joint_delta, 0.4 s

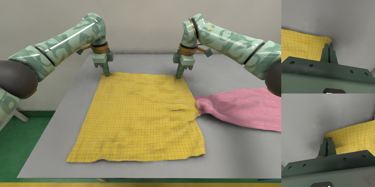R joints 108 23 -85 60 -130 113 90, 691 -185 157, 0 2 -100, -100 1 0, 4. L joints 104 16 -74 51 117 -120 -16, 707 167 157, 0 0 -100, 100 0 0, 2. Torso joints 125. Base. Head 0 48. Camera 251 0 515, 67 0 -74, 0 -100 0

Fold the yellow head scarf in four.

R503513506522500498510502 L505508500517505495510498 B500500500
